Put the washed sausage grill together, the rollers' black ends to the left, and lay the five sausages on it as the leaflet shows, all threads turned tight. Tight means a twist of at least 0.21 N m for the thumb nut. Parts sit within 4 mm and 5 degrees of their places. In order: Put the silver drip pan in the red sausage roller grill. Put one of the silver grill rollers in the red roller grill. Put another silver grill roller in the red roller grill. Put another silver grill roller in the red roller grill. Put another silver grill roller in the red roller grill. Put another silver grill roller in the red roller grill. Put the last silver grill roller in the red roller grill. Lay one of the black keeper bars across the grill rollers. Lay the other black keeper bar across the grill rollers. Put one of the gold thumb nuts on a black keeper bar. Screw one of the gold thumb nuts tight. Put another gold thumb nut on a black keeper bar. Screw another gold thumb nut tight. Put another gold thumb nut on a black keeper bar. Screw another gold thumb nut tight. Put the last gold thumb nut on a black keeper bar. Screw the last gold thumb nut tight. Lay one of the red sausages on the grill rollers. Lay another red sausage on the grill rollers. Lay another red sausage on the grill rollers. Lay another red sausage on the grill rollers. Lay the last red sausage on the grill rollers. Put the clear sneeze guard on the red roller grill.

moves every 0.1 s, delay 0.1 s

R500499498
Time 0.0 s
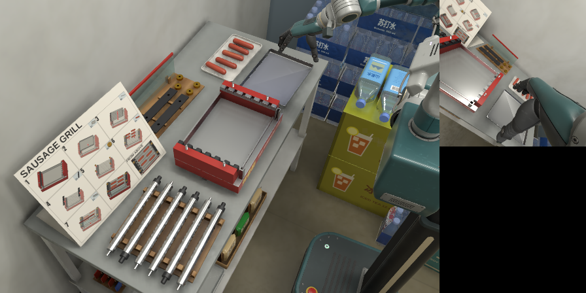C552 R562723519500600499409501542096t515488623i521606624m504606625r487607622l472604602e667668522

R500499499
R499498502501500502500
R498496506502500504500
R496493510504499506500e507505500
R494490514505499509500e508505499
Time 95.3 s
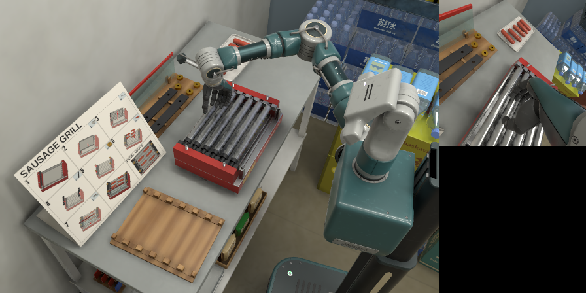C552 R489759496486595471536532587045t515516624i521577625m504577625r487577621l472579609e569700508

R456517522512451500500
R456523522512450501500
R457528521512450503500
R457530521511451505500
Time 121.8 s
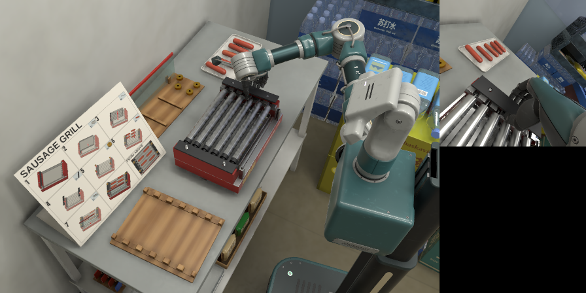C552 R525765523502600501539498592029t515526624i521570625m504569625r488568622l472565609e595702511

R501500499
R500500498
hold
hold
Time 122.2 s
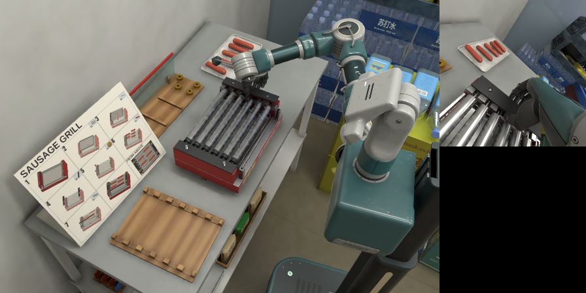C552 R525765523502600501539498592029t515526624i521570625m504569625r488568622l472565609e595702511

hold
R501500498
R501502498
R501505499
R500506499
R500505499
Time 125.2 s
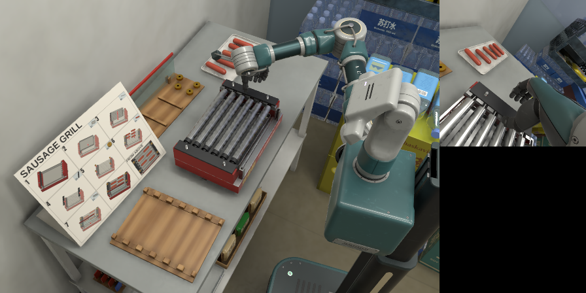C552 R525757522502600501539498592043t516518625i521576625m504576626r487577622l472578609e596701511

hold
hold
hold
B500499500
B500496502
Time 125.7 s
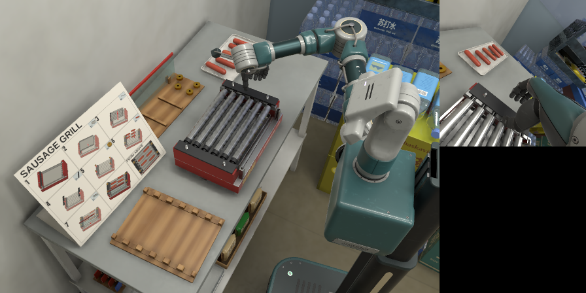C552 R525757522502600501539498592043t516518625i521576625m504576626r487577622l472578609e596701511

B500491506
B499484511
B499477515
B499470519
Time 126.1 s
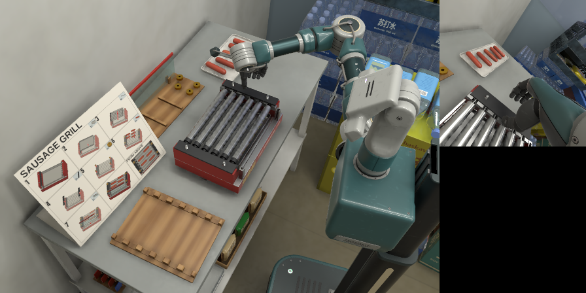C552 R523757526502600501536498593043t516518625i521576625m504576626r487577622l472578609e595701517

B500465522
B500460525
B500456528
B500452531
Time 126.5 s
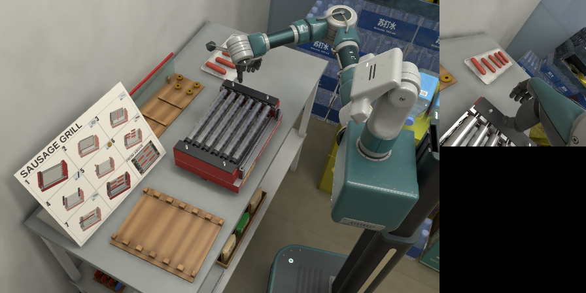C552 R518757535502600501530498595043t516518625i521576625m504576626r487577622l472578609e590701531

R501499499 B500449533
B500448533
B500448534
B500448533
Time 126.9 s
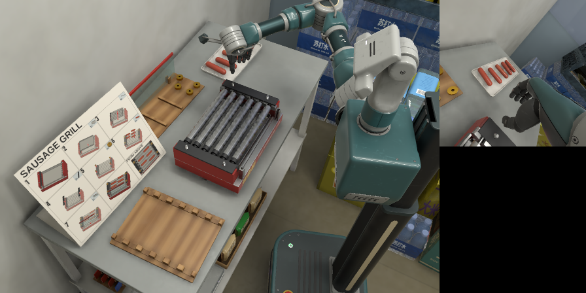C552 R512757546502600501522498598043t516518625i521576625m504576626r487577622l472578609e584701545

B500449533
B500451531
B500454530
B500458527
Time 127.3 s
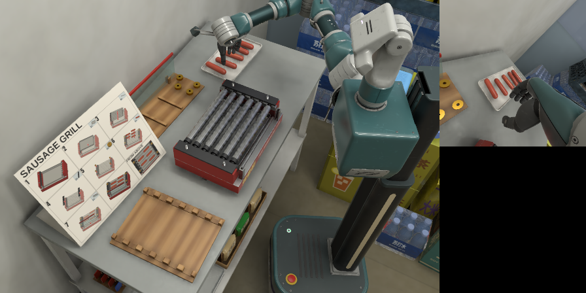C552 R503757557502600502513498599043t516518625i521576625m504576626r487577622l472578609e575701563

B499463524
B499469520
B499474517
B500481512
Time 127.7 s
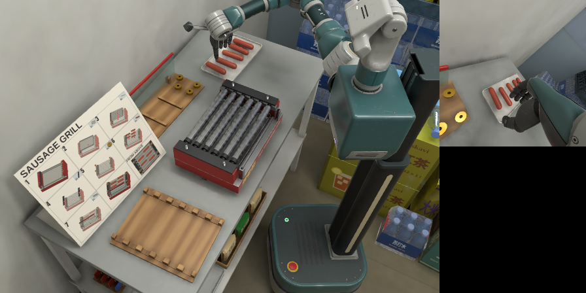C552 R496757565502600502506498600043t516518625i521576625m504576626r487577622l472578609e566701578

B500487508
hold
hold
hold
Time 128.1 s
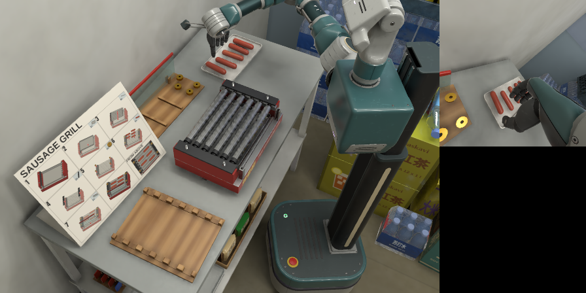C552 R494757567502600502505498600043t516518625i521576625m504576626r487577622l472578609e564701581

hold
hold
R494503500500506500500t499503500i500498500m500497500r500497500l500498500
R486507500500513500500t500505499i500497500m500498500
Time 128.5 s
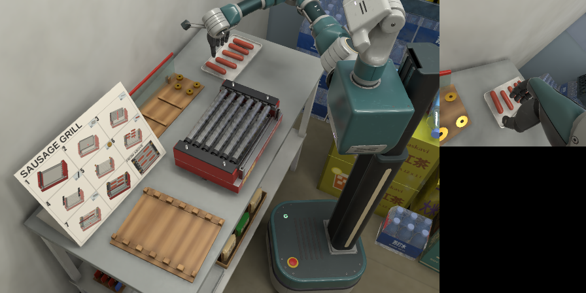C552 R494757567502600502505498600043t516518625i521576625m504576626r487577622l472578609e565701581

R472514500500525500500t500502500i500498500m500497500
R463520498500536501500
R459524493500544501500t500499500
R463526486500547501500
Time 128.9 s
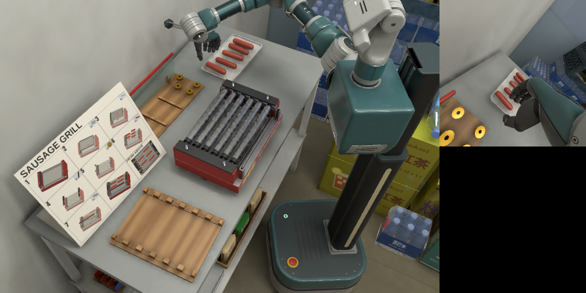C552 R482763566502600501543499590038t515520625i521573625m504573626r487574622l472576609e550699573

R471526476500549501500
R480526467501549501500
R488525460501547501500
R494523459500542501500
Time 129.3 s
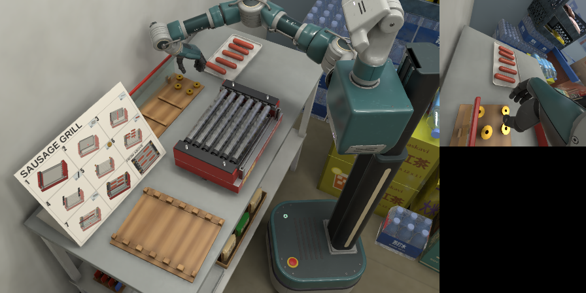C552 R471775556502600500590498543038t515520624i521573625m504573626r487574622l472576609e528706556

R499517467500532501500e486508482
R501511478500521501500
R501503489500510501500
hold
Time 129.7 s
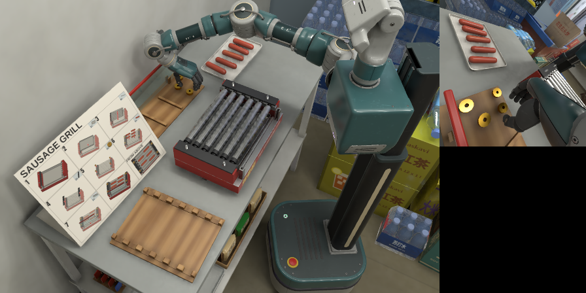C552 R470781544501600500600499504038t515520624i521573625m504573626r487574622l472576609e521710548

R501499499500500501500
hold
hold
R502501501
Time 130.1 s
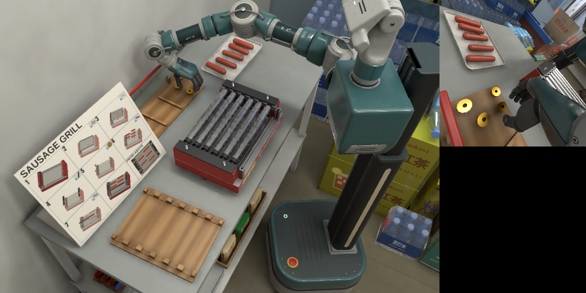C552 R470782543500600500600500503038t515520624i521573625m504573626r487574622l472576609e521711548

R503505502
R503512503
R503516503
R503517502
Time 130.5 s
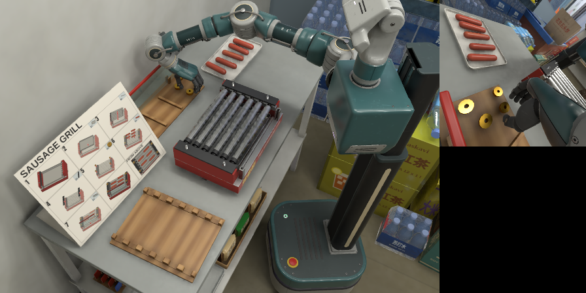C552 R470785545500600499600500503038t515520624i521573625m504573626r487574622l472576609e521712549

R502514500
R501510499
R501506499
R501502500501500501500
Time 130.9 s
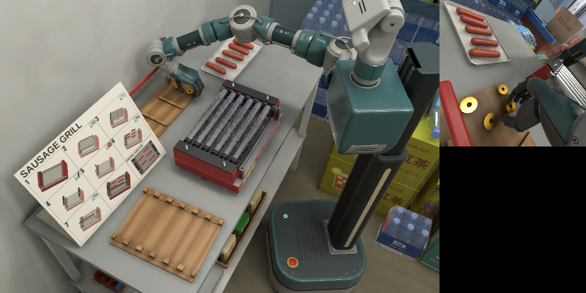C552 R470791545500600499600500504038t515520624i521573625m504573626r487574622l472576609e521716547

hold
R502499499
Rt500503500i500497500m500496500r500496500l500496500
Rt500509500i500491500m500491500r500491500l500491500
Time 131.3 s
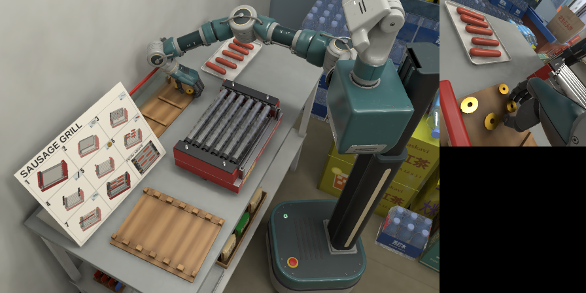C552 R470791545500600500600500504038t515520624i521573625m504573626r487574622l472576609e521715548

Rt500504500i500496500m500497500r500493500l500493500
Rt500507499i500496499m500498499r500494500l500494500
Rt501514496i500493498m500496498r500495500l500495500
Rt501520494i499489497m500493498
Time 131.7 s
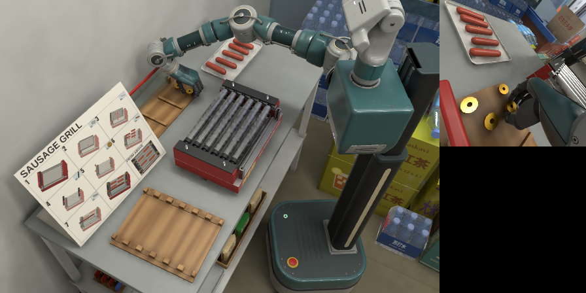C552 R470791545500600500600500504022t516529624i521566625m504567625r487564622l472566609e521715548

Rt501514496i499491498m500495499l500497500
Rt500509498i500493499
hold
Rt500511497i500492498m501495499r500499500l500499500
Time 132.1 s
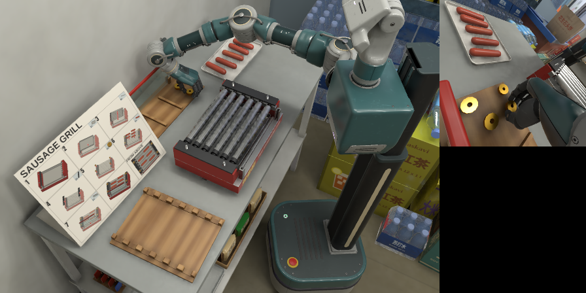C552 R470791545500600500600500504020t516531624i521566625m504566625r487562622l472564609e521715548

Rt501513497i499492498m501494499r500498500l500498500
Rt501513496
Rt501514496i499491498m500494498
hold
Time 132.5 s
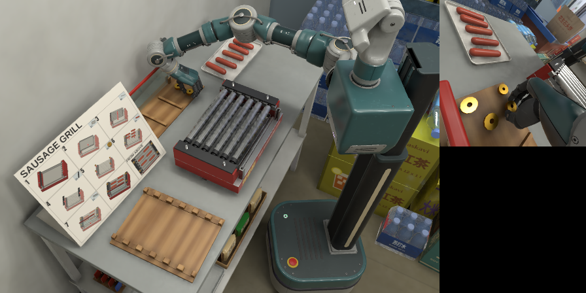C552 R470791545500600500600500504020t516531624i521565625m504565626r487560622l472562609e521715548

R501496499i500490497
R501491499t501515496
R501482496500497500500
R501474490500491500500t501516495m500494498
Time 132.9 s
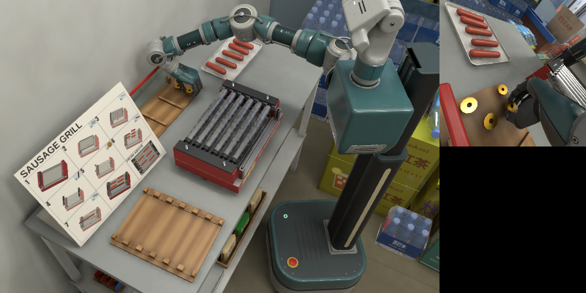C552 R470788545500600500600500505019t515531624i522564625m504565626r487560622l472562609e521714549

R501469478500479500500
R499471465500466500500t501517494
R499475454500455500500t501518494i499490497m501493497
R499478448500449500500t501517494e491473483
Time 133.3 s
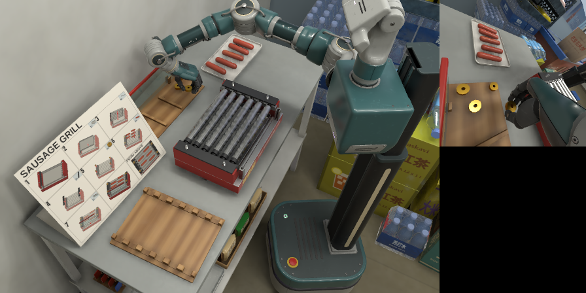C552 R470778535499600500593501538019t516531624i522565625m503565626r487560622l472562609e521707549

R500479446500447500500e492467480
R502479447500447500500e494468481
R504480448500447500500
R506480449500447500500
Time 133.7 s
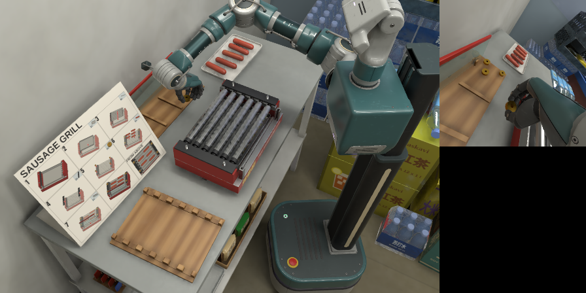C552 R470770514500600499543501590019t516531624i521565625m504565625r487560622l472562609e519695542

R508481449500447500500
R510481449500447500500
R513483450500447500500
R516487451500447500500
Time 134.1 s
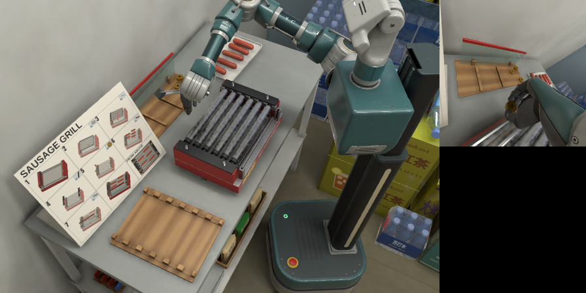C552 R473762494500600500470501595019t516531624i521565625m504565625r487560622l472562609e519687538

R518491452499447500500
R520494453499446500500
R522496454499446501500
R525497454499447501500
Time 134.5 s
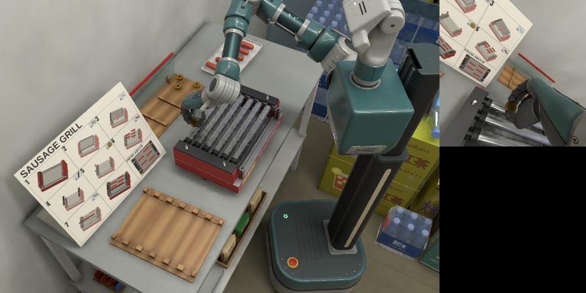C552 R481759475501600500413501549019t516531624i521565625m504565625r487560622l472562609e521683539

R527497455499447500500
R529496455500447500500
R530497456499447500500e504501507
R530497458499449500500
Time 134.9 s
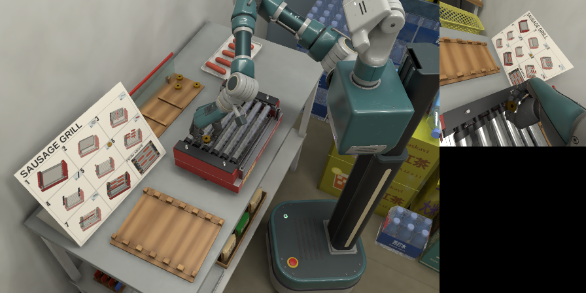C552 R492758457500600501403500477019t516531624i521565625m504565625r487560622l472562609e523683542

R525497465499457500500
R518497474499469500500
R511499484499482500500
R505500493499492499500
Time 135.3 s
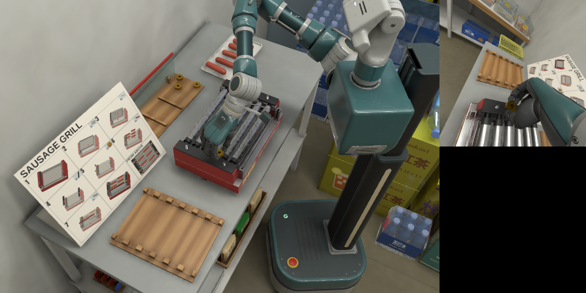C552 R501757444500600500430500428019t516531624i521565625m504565625r487560622l472562609e523683542

R501500498499498499500
hold
hold
hold
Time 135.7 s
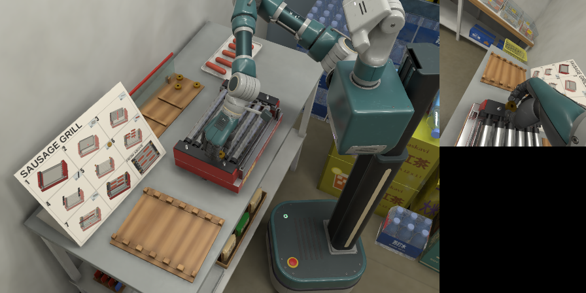C552 R502757444501600500432500427019t516531624i521565625m504565625r487560622l472562609e523683542

hold
R501500499
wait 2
R508505496
R514509494501500501500
R513509494
R506506497
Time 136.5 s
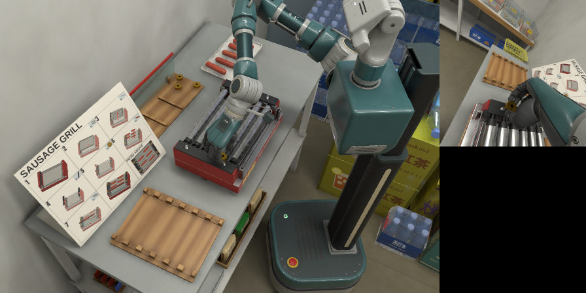C552 R504759443500600500432500427019t516531624i521565625m504565625r487560622l472562609e522684541

R500505499
R498506500
R497505499t502516495i499489497m500492497
R498505499
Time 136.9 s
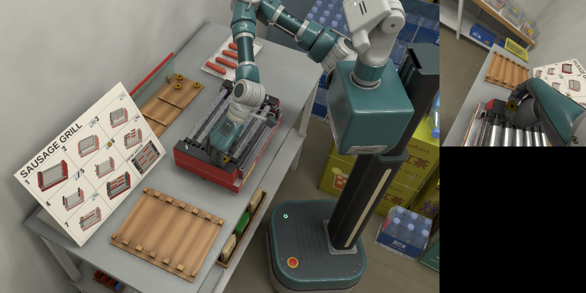C552 R505761443500600500432500427019t516531624i521565625m504565625r487560622l472562609e520686540

R500504499
R501505499
Re500499499
hold
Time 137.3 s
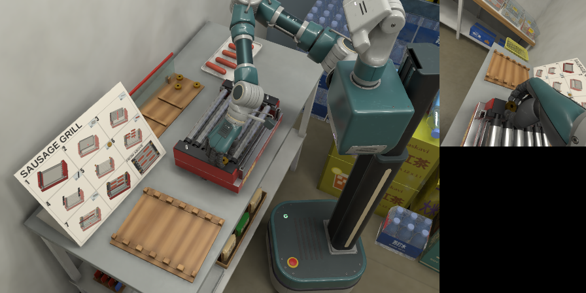C552 R504763443500600500432500427019t517531624i521564625m504564625r487560622l472562609e520687540

Rt499517495m501494498
hold
hold
R501501499
R501503499500502500500
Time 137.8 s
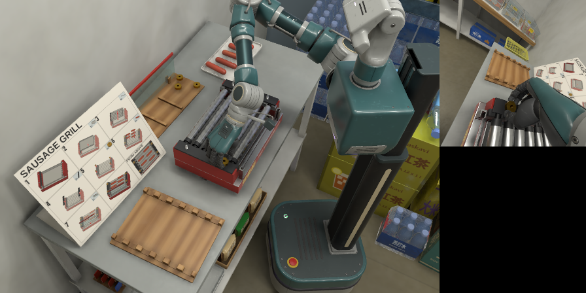C552 R504764443500600500432500427019t517530624i521564625m504564625r487560622l472562609e520687539

R501503499500511500500
R501504499500524500500
R501504498500540500500
R500503498500553499500e480503454
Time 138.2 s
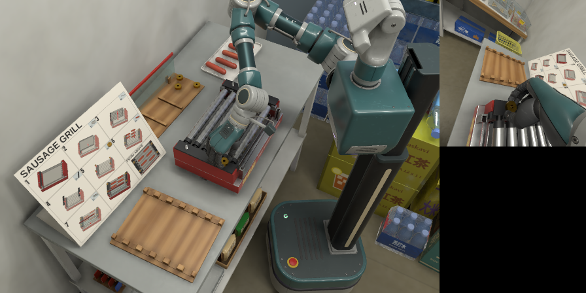C552 R504764443500600499418499443019t516530624i521564625m504564625r487560622l472562609e518688537

R500503498500559499500
R500503499501560500500
R501503499501561500500e487508443
R501503499501561500500e491507449
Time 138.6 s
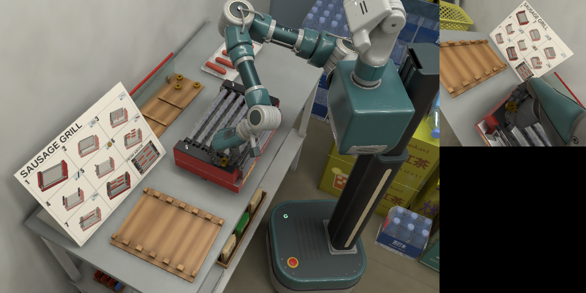C552 R504764442500600499402500519019t514530624i521563625m504564625r487560622l472562609e511689518

R501503499501560500500e499491450
R501502500501560500500e504483455
R501502500500561500500e506484463
R501502500500561499500t503518494i500491497m500493497
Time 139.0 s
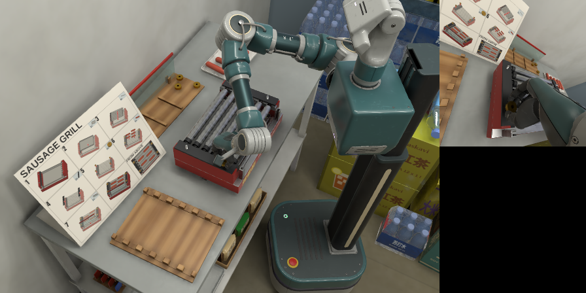C552 R503764442499600500448500586019t514530624i521563625m504565625r487560622l472562609e510686498

R501502500500561499500
R501502500500560499500e496515496
R502501500500560500500
R502501500499561500500
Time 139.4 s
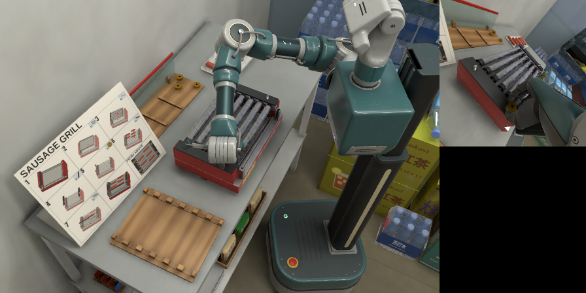C552 R503764443500600500528500596019t514531624i522564625m504565625r487560622l472562609e510688492

R502501501499561500500
R502501501499561500500
R502501500500560500500
R502501500499561499500
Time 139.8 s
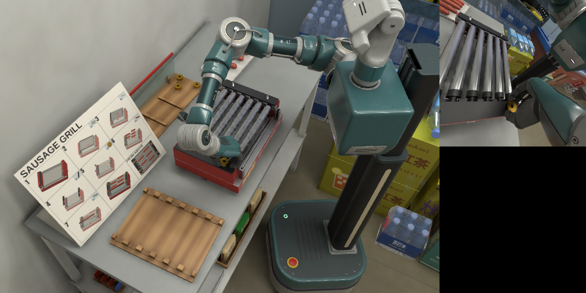C552 R503764443499600500590501543019t515531624i522564625m504565625r487560622l472562609e509692500

R502501500499561499500
R502501500499561500500t503517495
R502501499499560500500
R502501499499560500500
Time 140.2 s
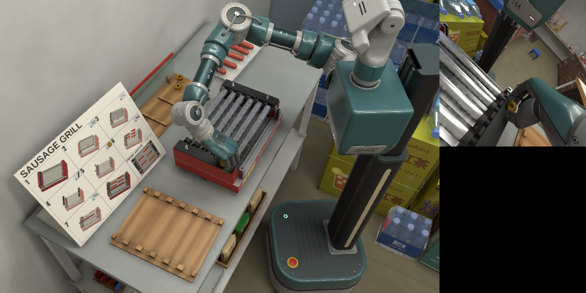C552 R504764443499600501593501462019t515531624i522564625m504565625r487560622l472562609e510693517

R502501499499560500500
R502500499499559500500
R502500499499549500500
R501500499499536500500
